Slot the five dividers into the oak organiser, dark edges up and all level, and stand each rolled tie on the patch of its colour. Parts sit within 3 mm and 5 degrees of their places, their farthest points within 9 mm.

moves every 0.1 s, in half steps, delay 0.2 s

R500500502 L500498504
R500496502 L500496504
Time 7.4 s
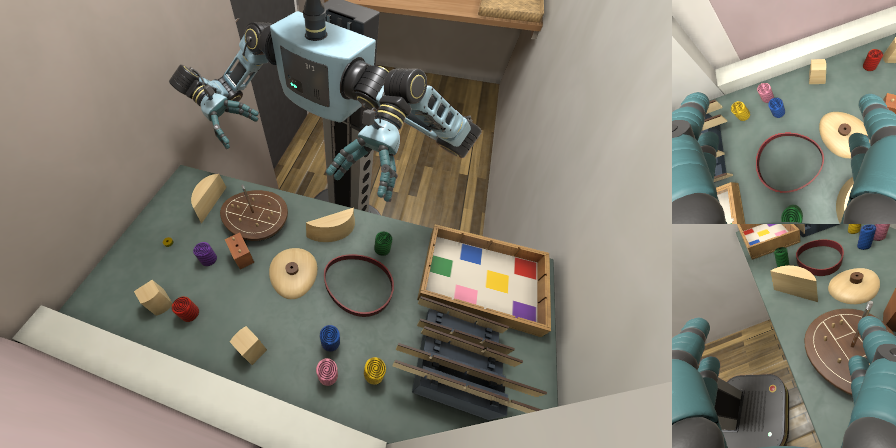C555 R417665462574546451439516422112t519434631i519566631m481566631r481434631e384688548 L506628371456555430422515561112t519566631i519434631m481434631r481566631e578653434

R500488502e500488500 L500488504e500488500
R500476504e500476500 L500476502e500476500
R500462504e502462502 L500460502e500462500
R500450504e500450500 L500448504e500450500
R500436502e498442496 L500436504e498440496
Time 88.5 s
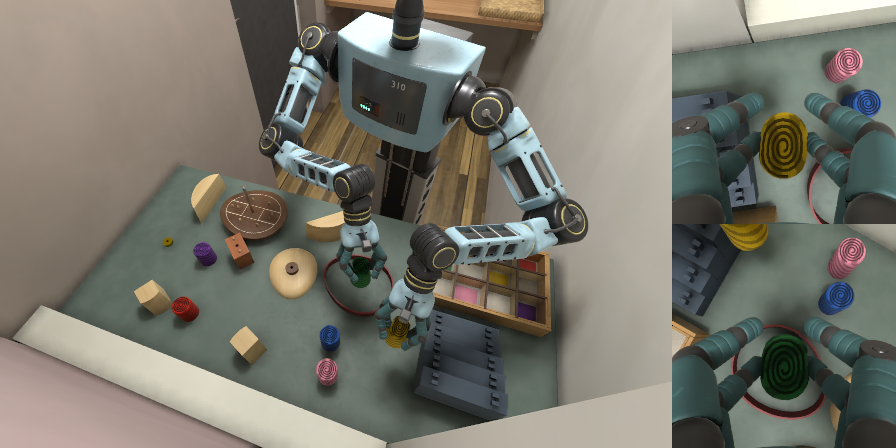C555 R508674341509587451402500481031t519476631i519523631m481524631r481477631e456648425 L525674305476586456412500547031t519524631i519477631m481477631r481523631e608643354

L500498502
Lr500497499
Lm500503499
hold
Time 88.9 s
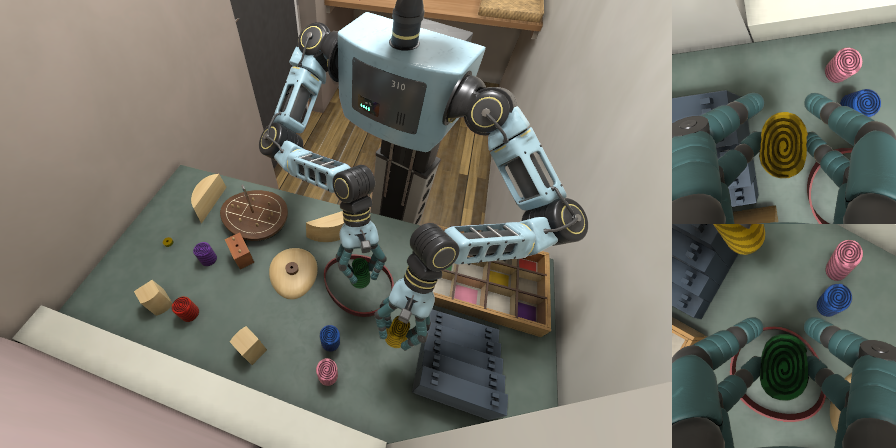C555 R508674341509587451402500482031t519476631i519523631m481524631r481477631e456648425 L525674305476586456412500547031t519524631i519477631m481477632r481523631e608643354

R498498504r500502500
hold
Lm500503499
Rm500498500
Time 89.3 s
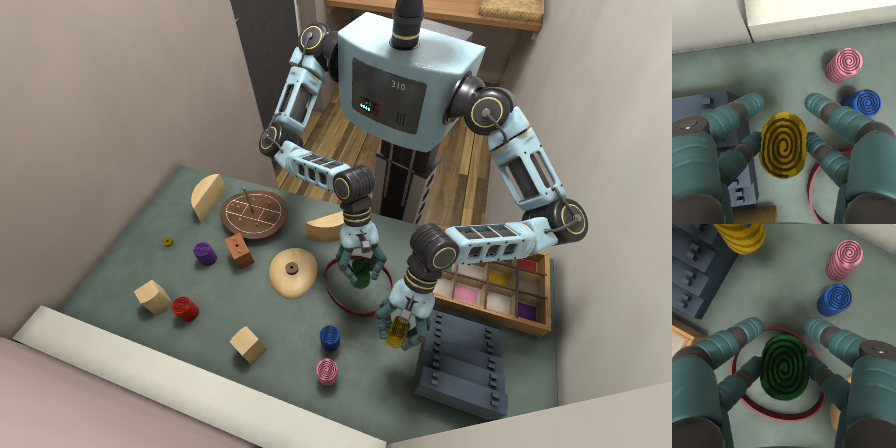C555 R508674341509587451402500482031t519476631i519523631m481523631r481476631e456648425 L525674305476586456412500547031t519524631i519477631m481477631r481523631e608643354

Lr500498499
hold
hold
Rm500498499 Lm500502499
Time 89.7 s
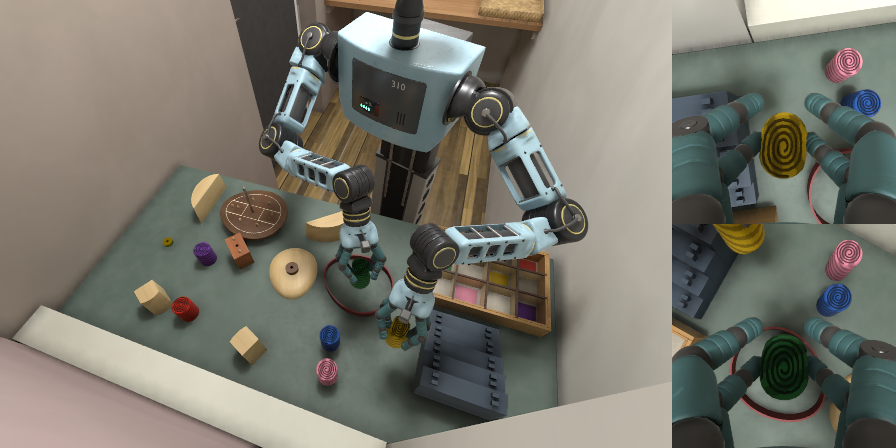C555 R508674341509587451402500482031t519476631i519523631m481524631r481476631e456648425 L525674305476586456412500547031t519524631i519477631m481477631r481523631e608643354

B500499502
B499499505
B499498508
B499498510
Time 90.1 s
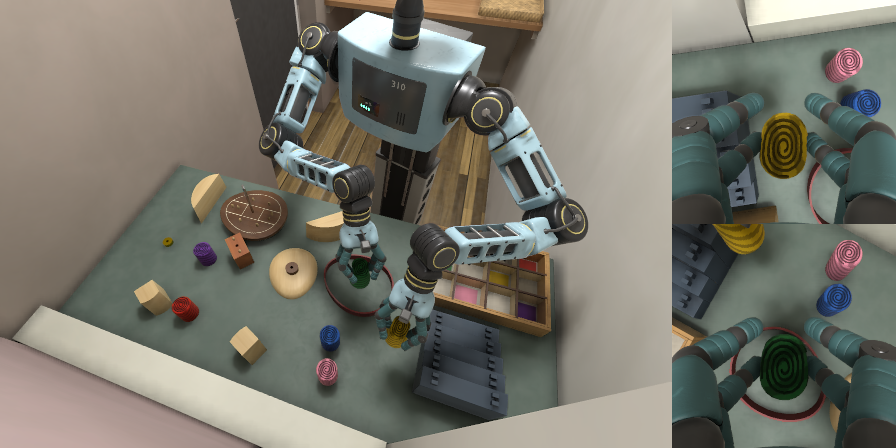C555 R508674341509587451402500482031t519476631i519523631m481524631r481476631e456648425 L525674305476586456411500547031t519524631i519477631m481477631r481524631e609643355

B498497512
B498497514
B498497516
B498496517
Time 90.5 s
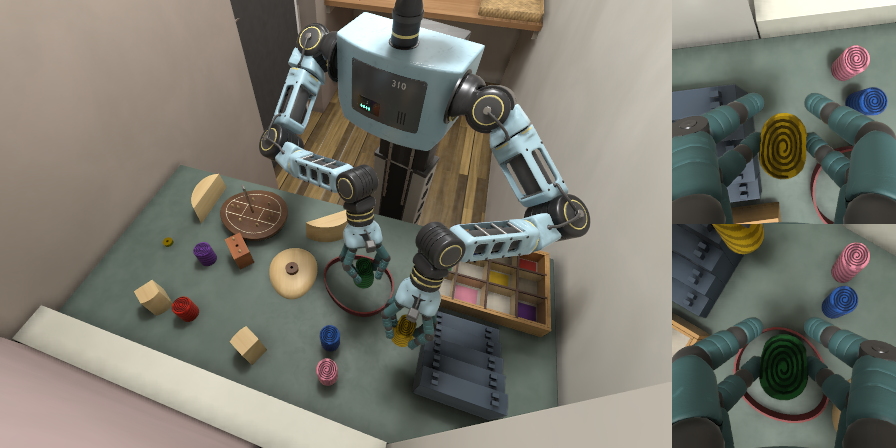C555 R511674341511587451402500478031t519476631i519523631m481524631r481476631e457648423 L529674306478586455410500544031t519524631i519477631m481476631r481524631e612643358

B498496517
B498496517
B498496517
B498496516
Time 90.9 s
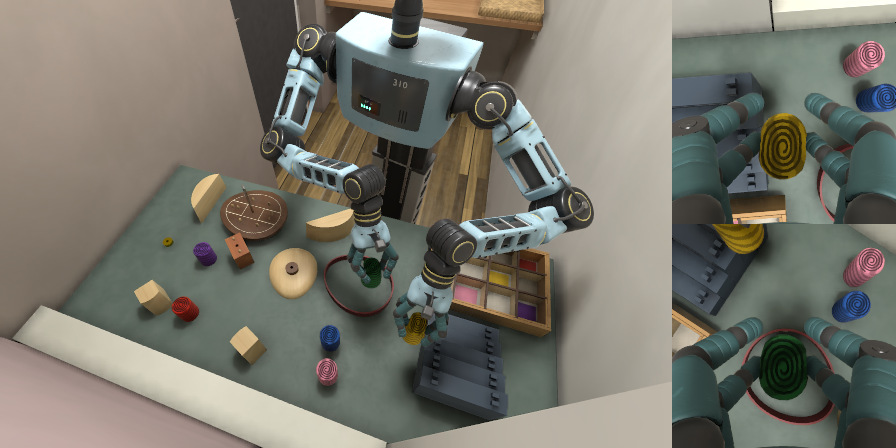C555 R516674342513587452404500474031t519476631i519523631m481524631r481476631e458648421 L536674307480586454408500539031t519524631i519477631m481476631r481524631e616643364

B498497515
Rm500498500 B498497513
Lr500498500 B498497512
B499498509
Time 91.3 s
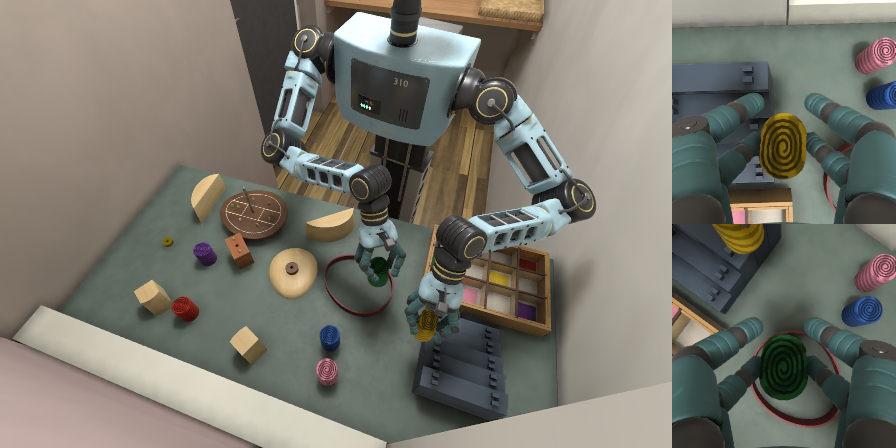C555 R521674342515587452405500469031t519476631i519523631m481524631r481476631e458648418 L543674309482586453406500534031t519524631i519477631m481476631r481524631e619643369

Rr500502500 Lm500502500 B499499507
Lr500497500 B499499504
hold
B500500502
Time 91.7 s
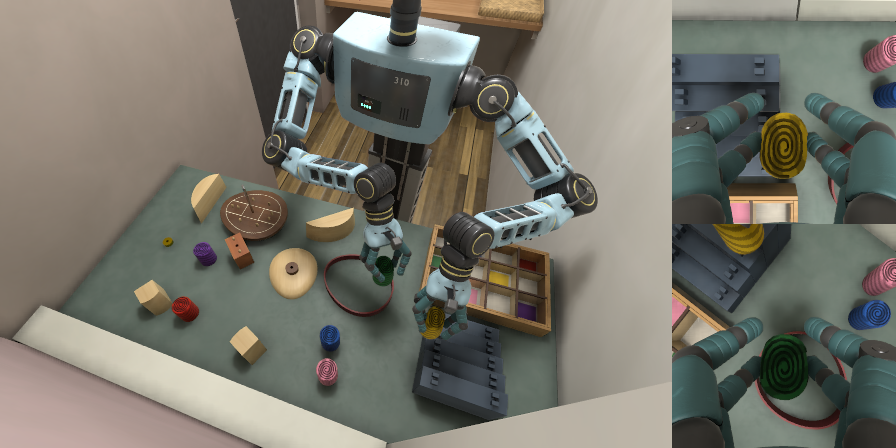C555 R523674343516587453406500467031t519476631i519523631m481524631r481476631e459648418 L546674310483586452405500532031t519524631i519477631m481476631r481524631e621643371

B500499504
B499498507
B499498509
Lr500498499 B498498511
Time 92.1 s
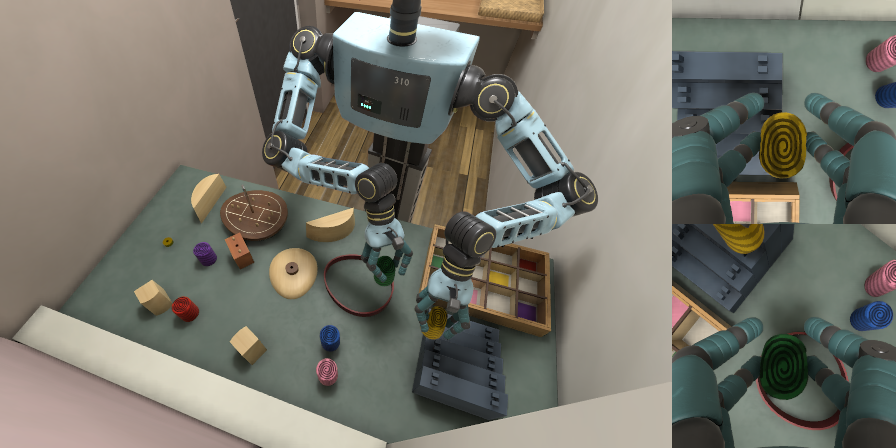C555 R524674343517587453406500466031t519476631i519523631m481524631r481476631e459648417 L547674310484586452405500532031t519524631i519477631m481476631r481524632e621643373

Lm500503499 B498497513
B498496515
B498496517
B498496517
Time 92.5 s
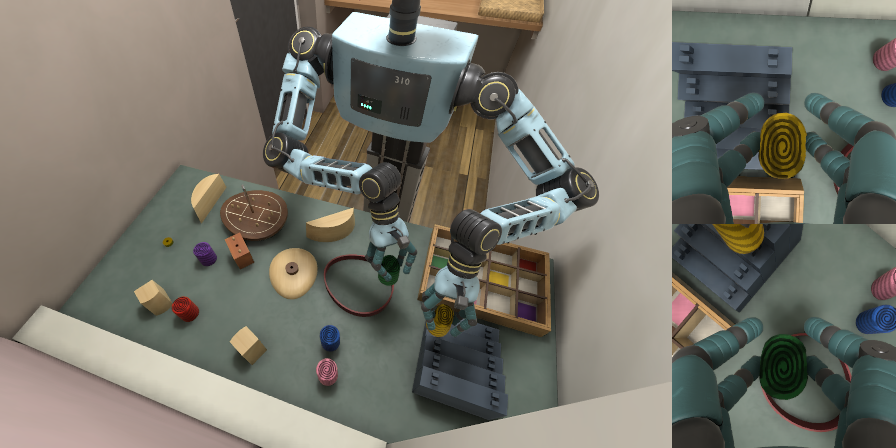C555 R528674344518587453407500463031t519476631i519523631m481524631r481476631e460648415 L552674312486586452404500528031t519524631i519477631m481476631r481524631e624643377

B498496517
Rm500498499r500503499 B498496517
B498497516
B498497515
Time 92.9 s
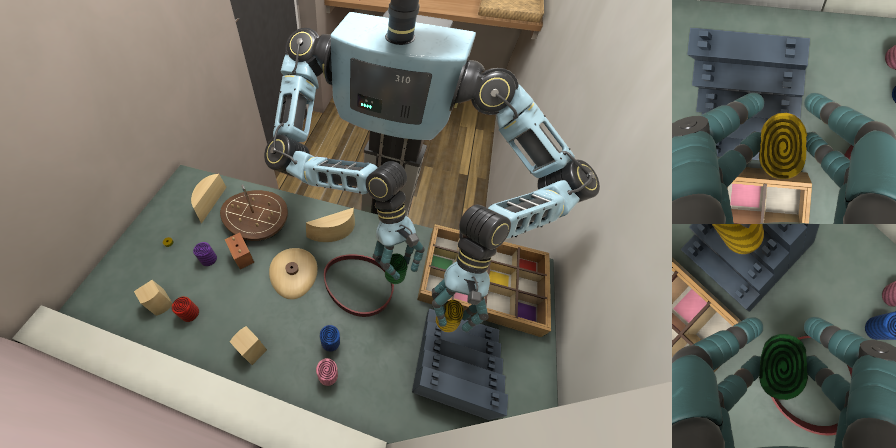C555 R532674345521587454409500458031t519476631i519523631m481524631r481476631e461648413 L558674314488586451403500523031t519524631i519477631m481477631r481524631e627643383

Rr500502499 Lr500497499 B498497513
B498497512
B499498509
B499498507
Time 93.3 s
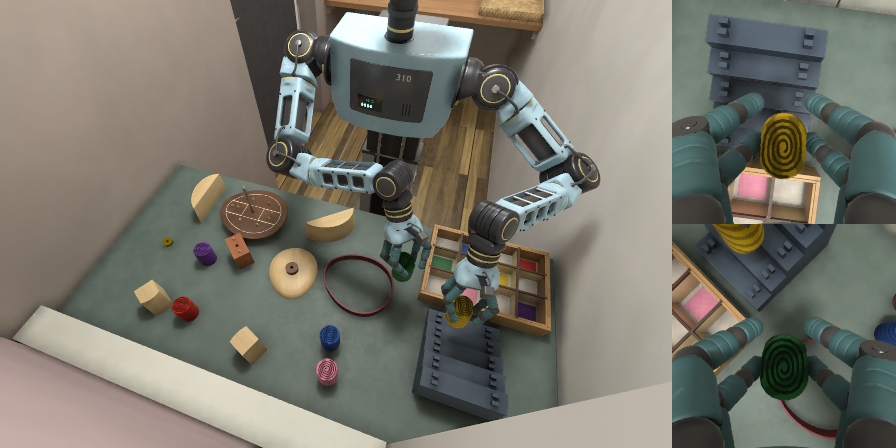C555 R536674346523587455411500454031t519476631i519523631m481524631r481477631e463648411 L563674316490586451402500519031t519524631i519477631m481476631r481524631e629643388

B499499504
hold
B500500502
Lm500502500 B500499504
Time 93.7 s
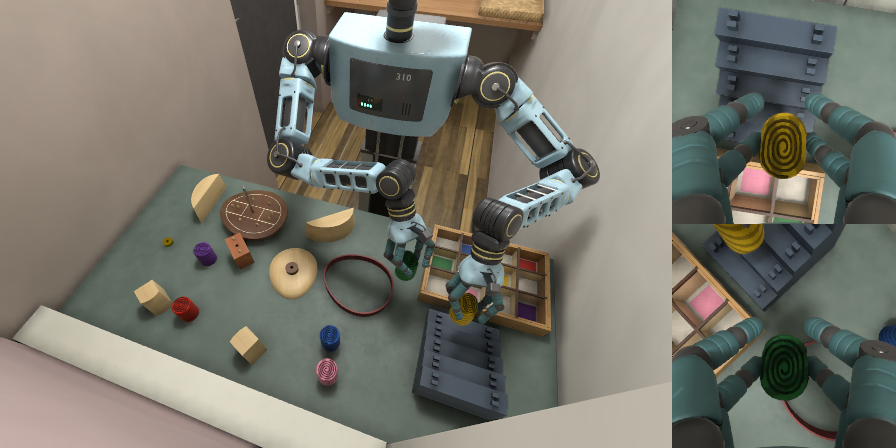C555 R538674347524587456412500453031t519476631i519523631m481524631r481477631e463648411 L565674318491586450402500517031t519524631i519477631m481476631r481523631e630643390

B499498507
Rm500497500 Lr500498500 B499498510
Rr500501500 B498497512
B498497514
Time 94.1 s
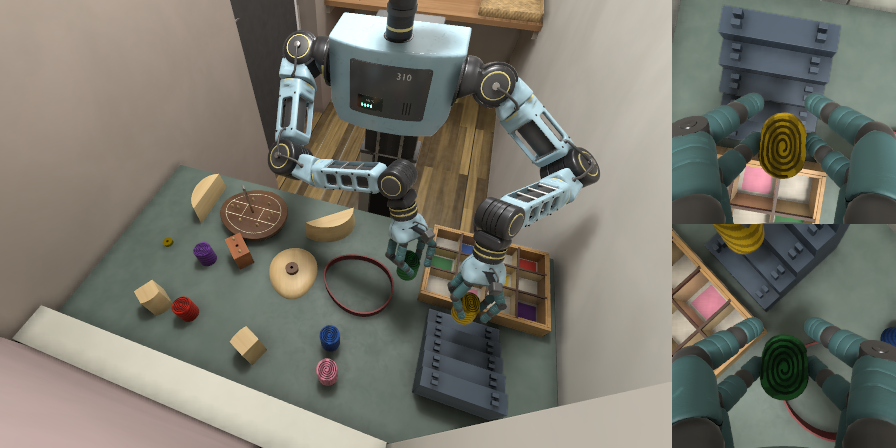C555 R539674347524587456413500451031t519476631i519523631m481524631r481477631e464648410 L567674318492586450401500516031t519524631i519477631m481476631r481523631e631643392

Lm500503499 B498497515
Rm500498500 B498496516
Rr500502500 B498496517
Lr500498499 B498496517
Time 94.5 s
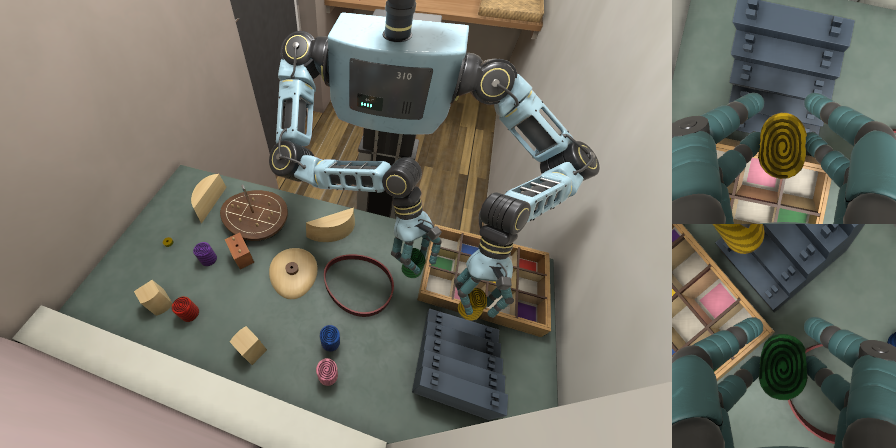C555 R543674349526587457415500448031t519476631i519523631m481523631r481476631e465648408 L572674321494586450401500512031t519524631i519477631m481476631r481524631e633643398

B498496517
B498496516
Rm500498499 B498497515
B498497513
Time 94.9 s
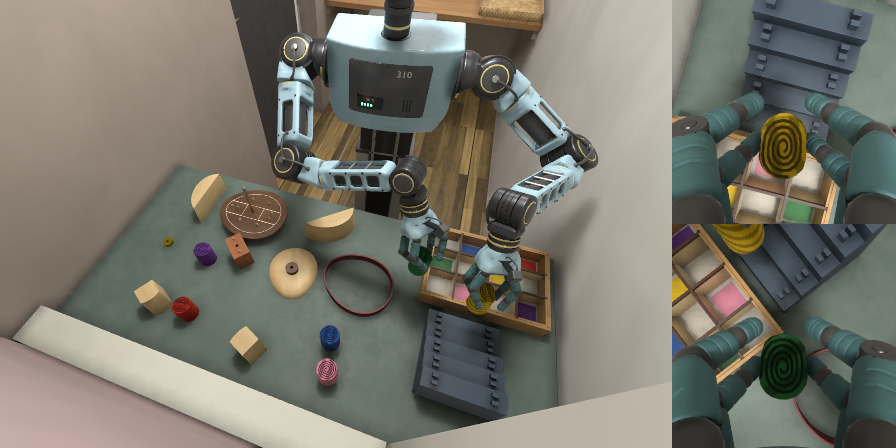C555 R548674350528587459418500443031t519476631i519523631m481523632r481476631e467648406 L578674325496586450400500507031t519524631i519477631m481477631r481524631e635643404

B498498511
B499498509
Rr500503499 B499499506
Lr500497500 B500499503
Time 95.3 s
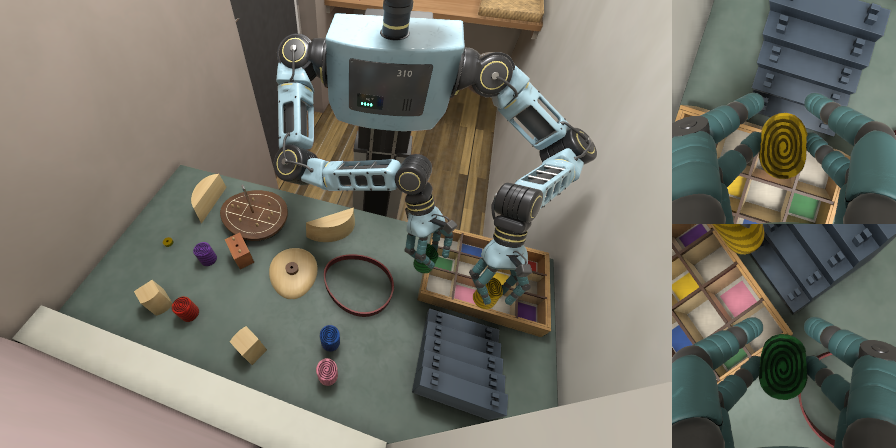C555 R551674352530587460420500440031t519476631i519523631m481523631r481476631e468648405 L583674327498586450400500503031t519524631i519477631m481477631r481524631e636643408

B500500502
B500499503
Lm500502500 B499499505
B499498507
